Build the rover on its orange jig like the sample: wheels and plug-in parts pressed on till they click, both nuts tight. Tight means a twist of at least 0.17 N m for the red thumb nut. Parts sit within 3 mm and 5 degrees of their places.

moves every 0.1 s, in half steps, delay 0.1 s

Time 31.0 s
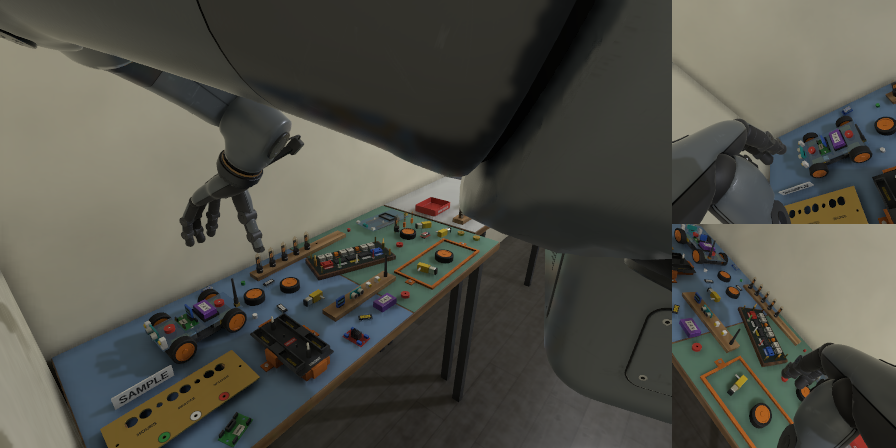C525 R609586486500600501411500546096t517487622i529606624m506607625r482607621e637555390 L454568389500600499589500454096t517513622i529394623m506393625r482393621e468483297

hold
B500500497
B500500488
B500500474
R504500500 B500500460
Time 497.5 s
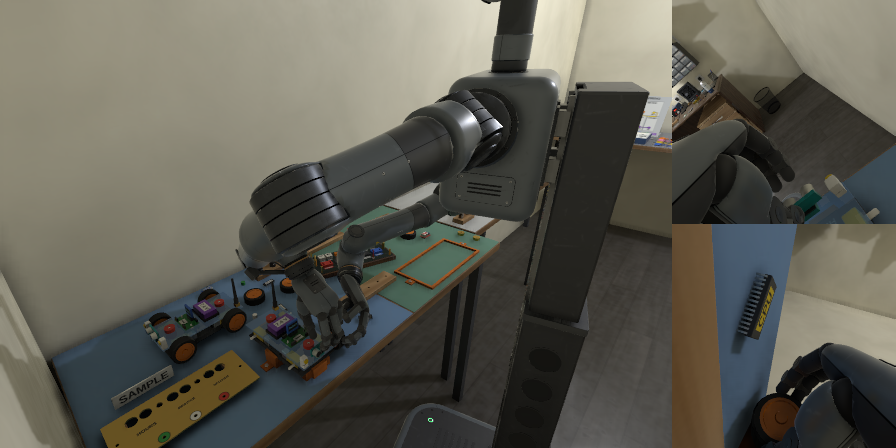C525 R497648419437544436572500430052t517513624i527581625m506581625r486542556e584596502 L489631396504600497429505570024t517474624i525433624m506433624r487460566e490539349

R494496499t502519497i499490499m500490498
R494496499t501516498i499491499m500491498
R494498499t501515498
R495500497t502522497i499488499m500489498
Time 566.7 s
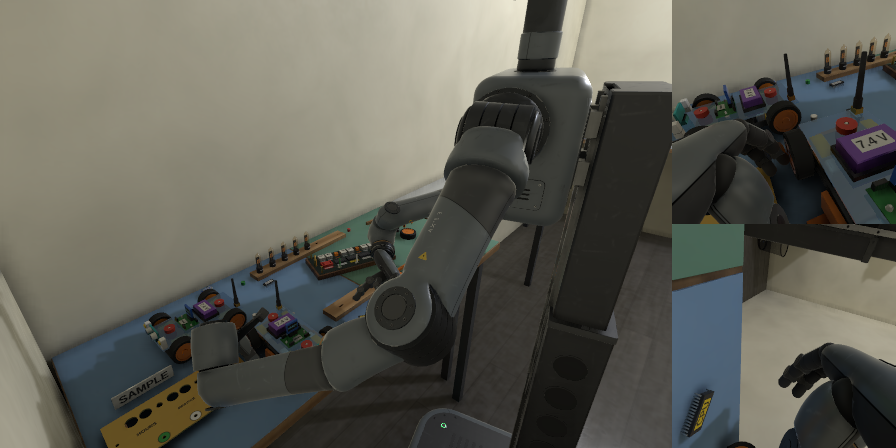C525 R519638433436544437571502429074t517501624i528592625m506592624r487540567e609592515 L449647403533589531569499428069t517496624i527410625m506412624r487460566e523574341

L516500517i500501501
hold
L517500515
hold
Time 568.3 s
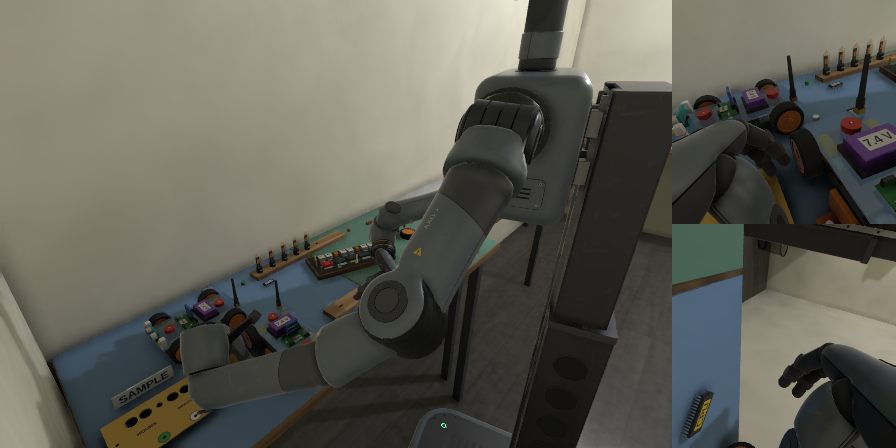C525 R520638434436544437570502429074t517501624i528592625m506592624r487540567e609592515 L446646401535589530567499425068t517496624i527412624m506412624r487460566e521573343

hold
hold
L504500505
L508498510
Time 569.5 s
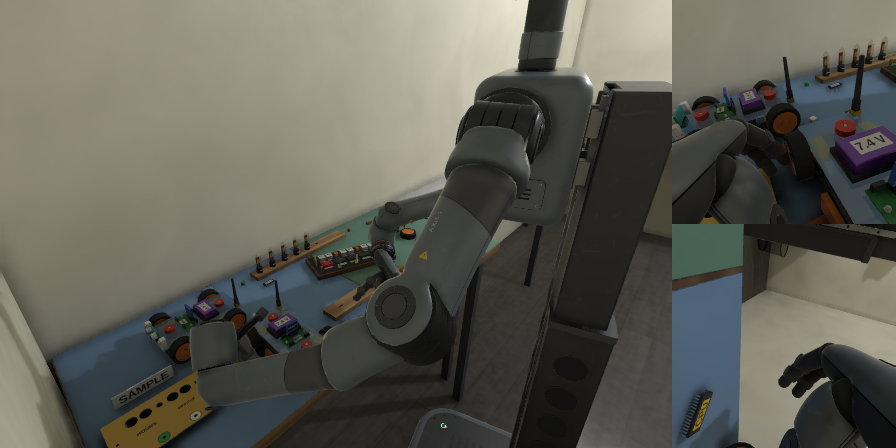C525 R519638433436544437571502429074t517501624i528592625m506592624r487540567e609592515 L449646403533589531569500427068t517496624i527411625m506412624r487460566e523573341

R501500506
L517504515
hold
R503498502
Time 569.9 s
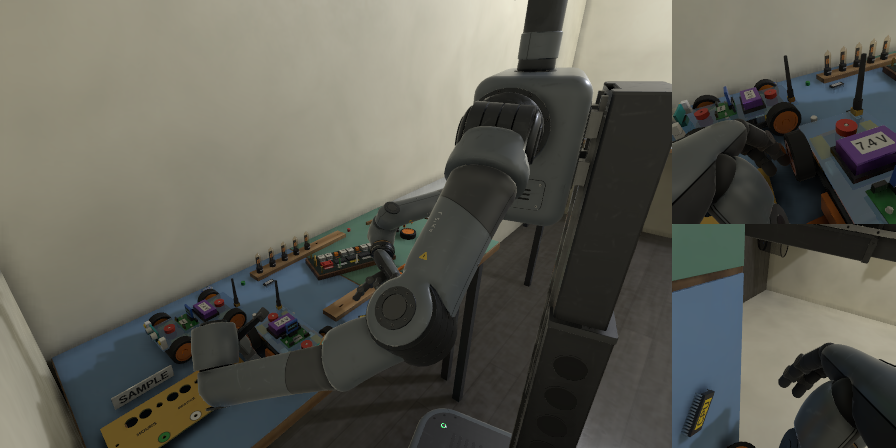C525 R519638433436544437571502429074t517501624i528592625m506592624r487540567e609592515 L449647403533589531569500428068t517496624i527411625m506412624r487460566e523574341

hold
hold
L513502510
L506500506
L502498501i500500499
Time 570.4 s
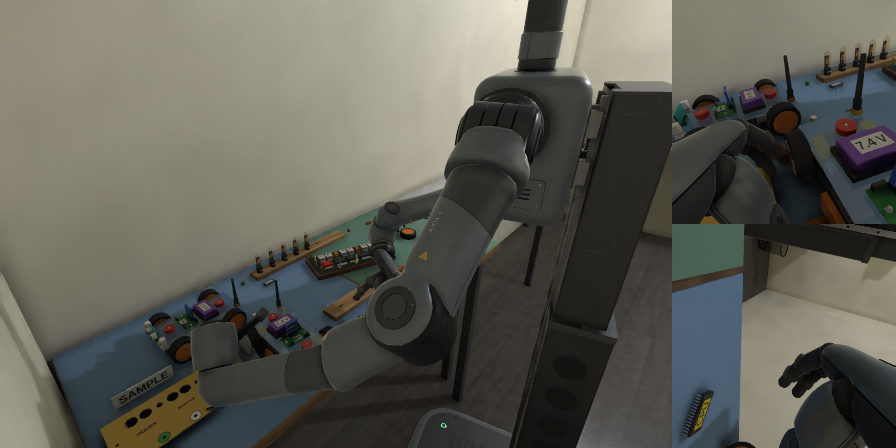C525 R519638434436544437570502429074t517501624i528592625m506592624r487540567e609592515 L448647403533589531569500427068t517496624i527411625m506412624r487460566e523574341

L498496496i500500499
L491494492
R501500498 L488492485
R499500497 L491494488
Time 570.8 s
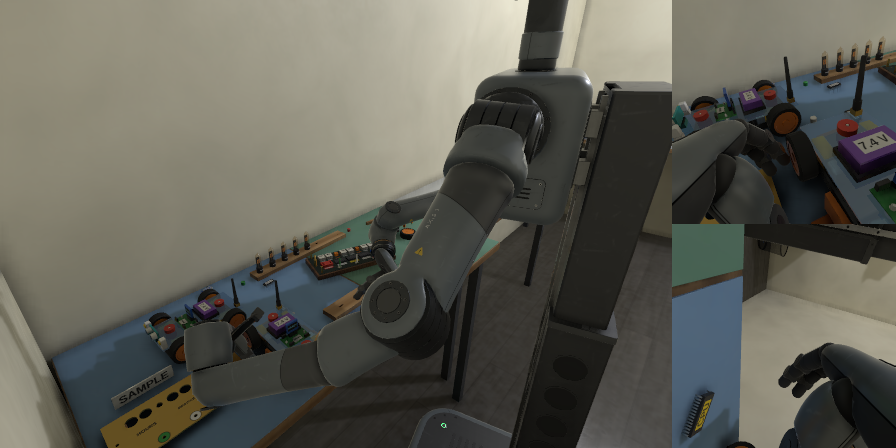C525 R520638434435544438570502429074t517501624i528592625m506592624r487540567e609592515 L447646402535589530567499426068t517496624i527411624m506412624r487460566e521573342

hold
hold
hold
hold
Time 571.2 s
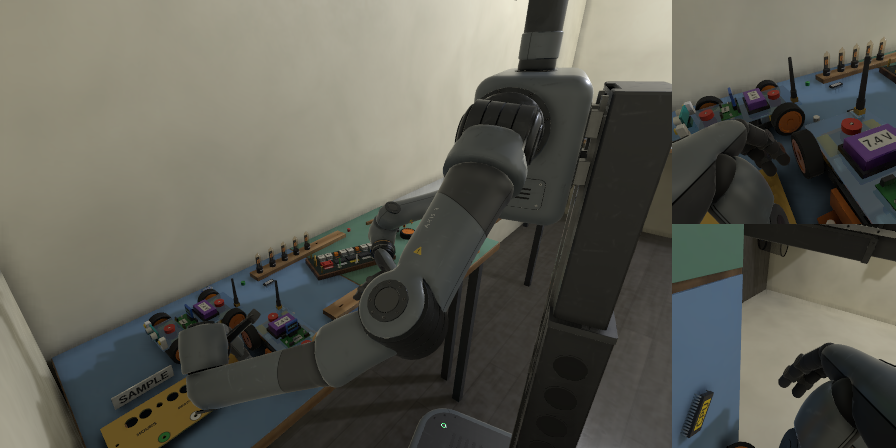C525 R519638434436544437570502429074t517501624i528592625m506592624r487540567e609592515 L446646401535589530567499425068t517496624i527411624m506412624r487460566e521573342

L499500502
R500496512501504498500t500499500i500501500m500501500 L497490498
R500492531502510497500 L494472491
R501488555506518494500 L490448482
R502482577508526491500 L486426473
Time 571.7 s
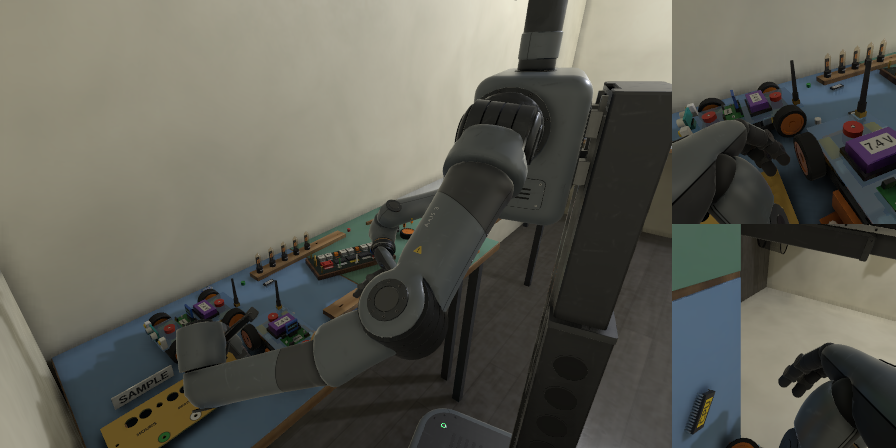C525 R519637437434545440568502427076t517501624i528593625m506593624r487540567e611591517 L446643400535589530567499425068t517496624i527411624m506412624r487460566e521572341

R504480592506532490500 L482414468
R505480598506532490500 L482410468e495464474
R510482598507530488500 L481408467
R512482597506530487500 L481408467
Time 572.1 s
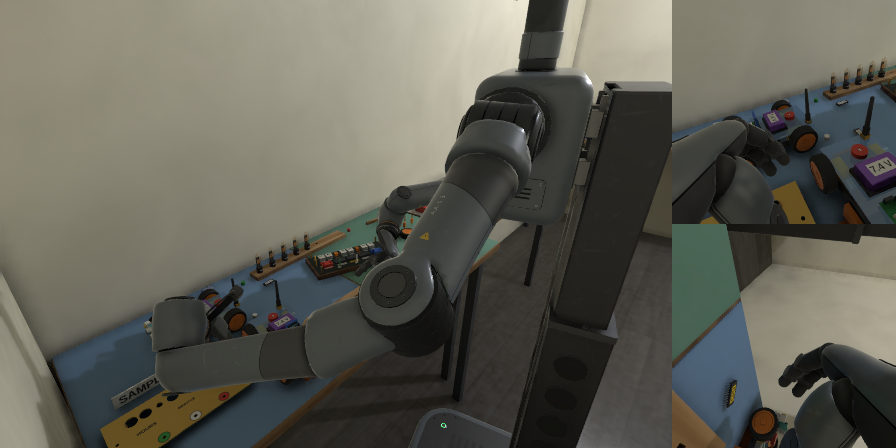C525 R520633456427553457551502414076t517500624i528593625m506593624r487540567e622586524 L442626393535589530567499426068t517496624i527411624m506412624r487460566e520564335

R518484596505530489500 L481410467
R521486595505530489500 L482414468
R523486595503530488500 L486426473
R525486596502530489500 L489444479
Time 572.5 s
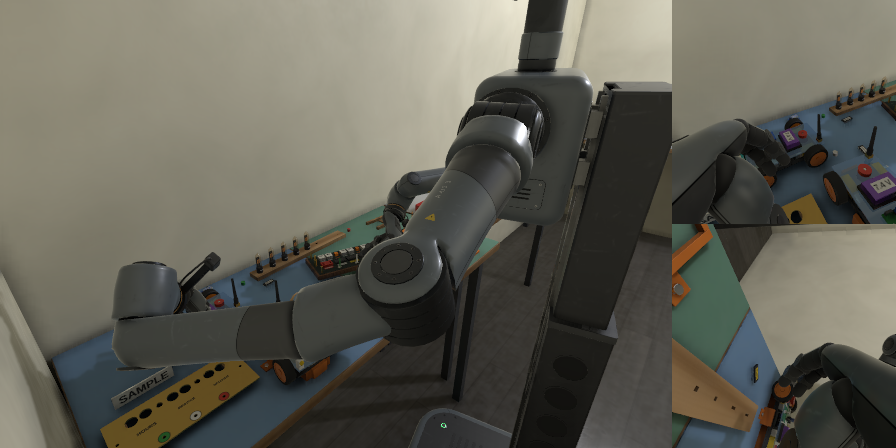C525 R524630477425561477531502405076t517500624i528593625m506593624r487540567e634578530 L438606386535589530567499426068t517496624i527411624m506412624r487460566e519554330

R530490596502528489500 L494466487
R533490594501528487500 L496486495
R536492593501528487500
R537492592500528488500
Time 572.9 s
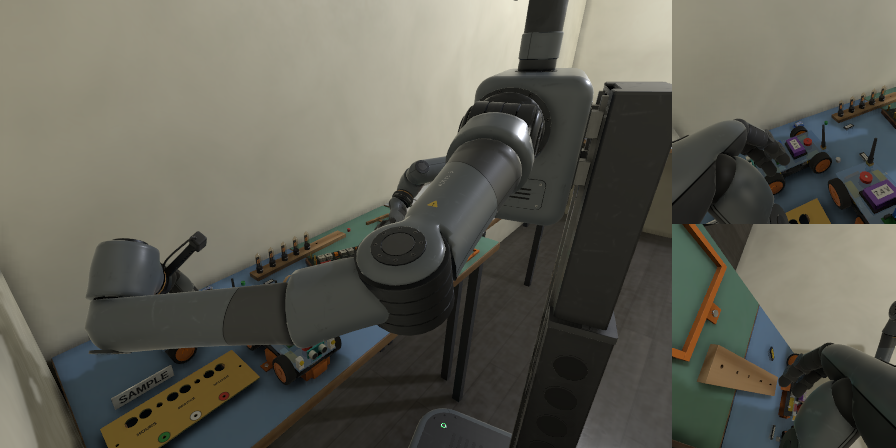C525 R530627498427568493510501400076t517500624i528593625m506593624r487540567e645568533 L436598383535589530567499426068t517496624i527411624m506412624r487460566e518550329

R540494591500530488500
R543496590500530488500
R547498588498528487500
R549500587497530486500
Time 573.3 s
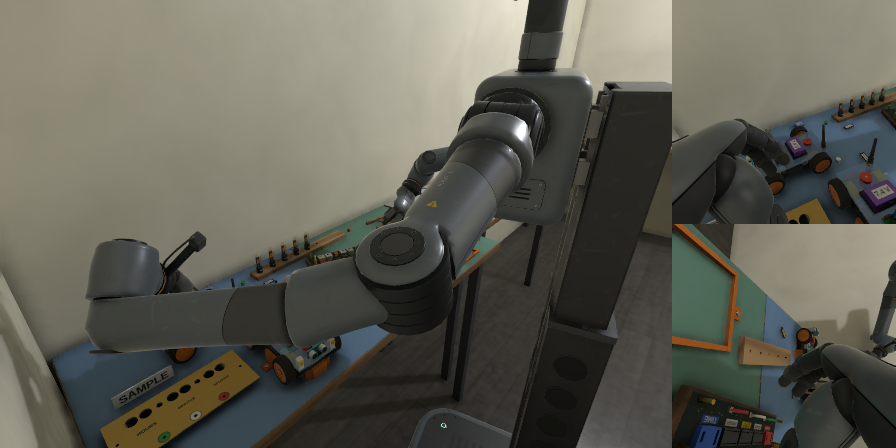C525 R539626519434575508488501401076t517500624i528593625m506593624r487540567e654558534 L436598383535589530567499426068t517496624i527411624m506412624r487460566e518550329

R551504588496530488500
R552508587496530488500
R554514583496530488500e523470493
R554522580496530488500
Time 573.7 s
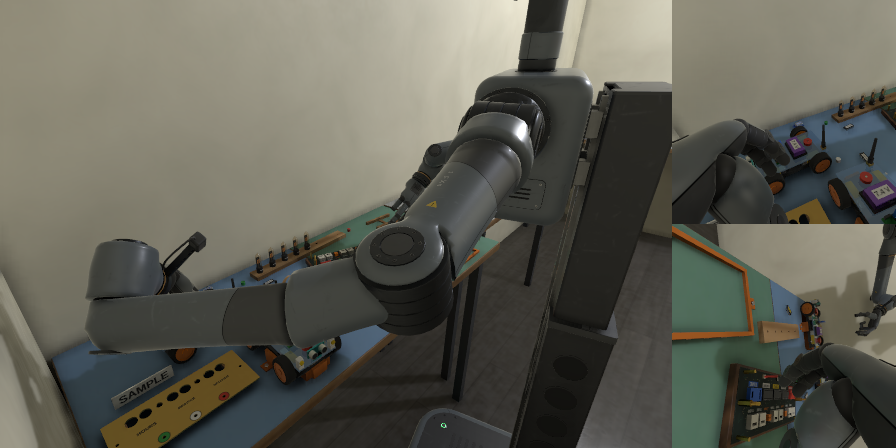C525 R551626538444581519467499406076t517500624i528593625m506593624r487540567e661551532 L436598383535589530567499426068t517496624i527411624m506412624r487460566e518550329

R551534574496528488500
R545550561496524491500
R532556543497518493500
R517552522498510496500
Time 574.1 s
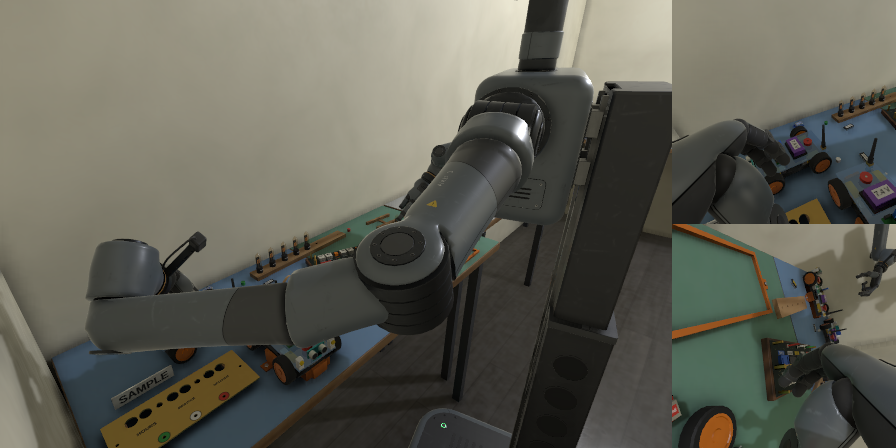C525 R562634554456586526448500414076t517500624i528593625m506593624r487540567e664550530 L436598383535589530567499426068t517496624i527411624m506412624r487460566e518550329

R506536506
R500516500
hold
hold
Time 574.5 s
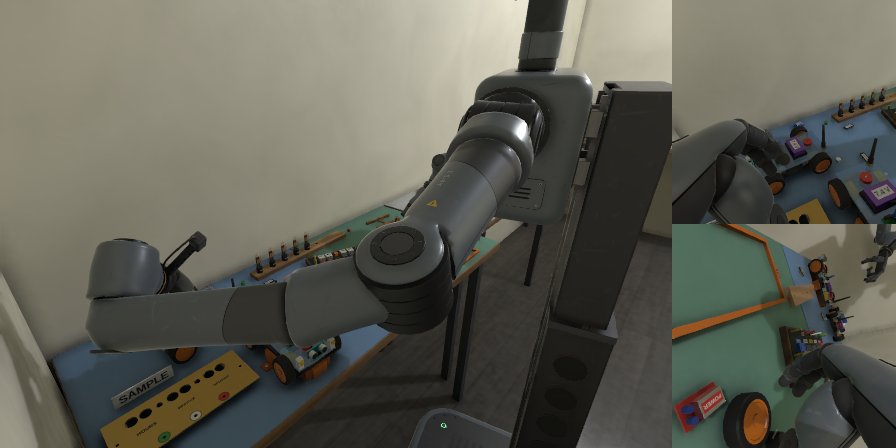C525 R564642557458587527445500417076t517500624i528593625m506593624r487540567e663555529 L436598384535589530567499426068t517496624i527411624m506412624r487460566e518550329

R502512501501502498500
R501526503503504499500e493508503
R499530502
R500526500
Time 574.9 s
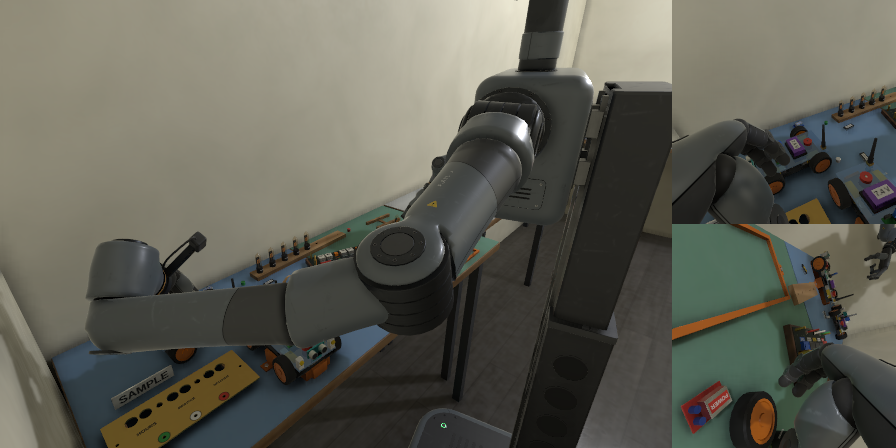C525 R564645557459587529443501418076t517500624i528593625m506593624r487540567e662555529 L436598383535589530567499426068t517496624i527411624m506412624r487460566e518550329

R501524498
R500520500
R500512500
hold
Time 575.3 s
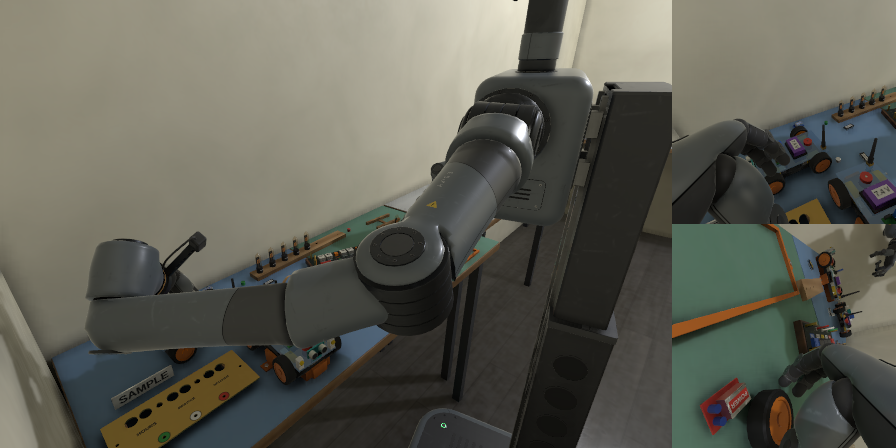C525 R564650557459586529443501418076t517500624i528593625m506593624r487540567e660559529 L436598383535589530567499426068t517496624i527411624m506412624r487460566e518550329

hold
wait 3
R502500501
hold
hold
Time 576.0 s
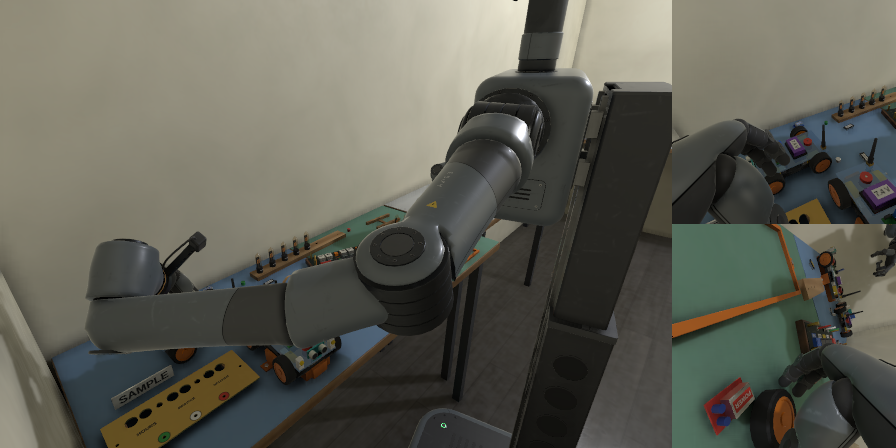C525 R565650557459586529443501418076t517500624i528593625m506593624r487540567e660559529 L436598383535589530567499426068t517496624i527411624m506412624r487460566e518550329

hold
Rt500506500i500495500m500494500
Rt500511500i499490500m500489500
Rt500512500i499489500m500488500
Rt500502500i500499500m500498500
Rt501513499i500495500m500494499r500500499
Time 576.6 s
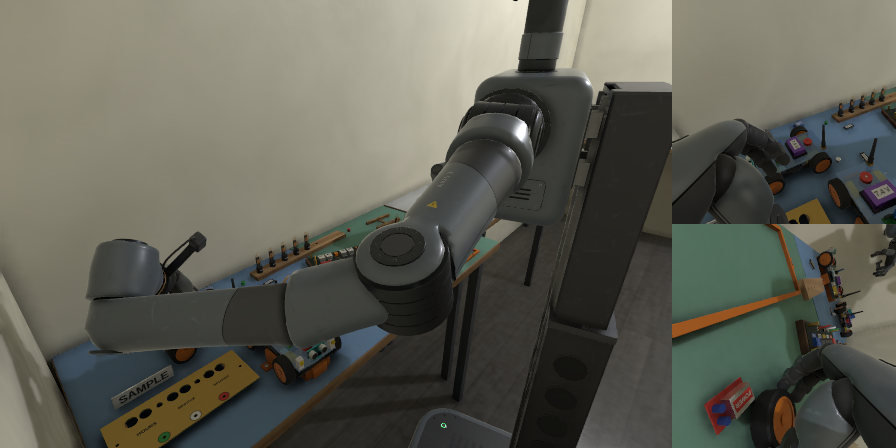C525 R565650557459586529443501418057t517510624i527584625m506583624r487540567e660559529 L436598383535589530567499426068t517496624i527411624m506412624r487460566e518550329

Rt502534493i499485498m500485496r500500497
Rt505551482i498473495m500475492
Rt505551481i498472495m500473492r500500497
Rt506552479i497469493m500470491r500500497
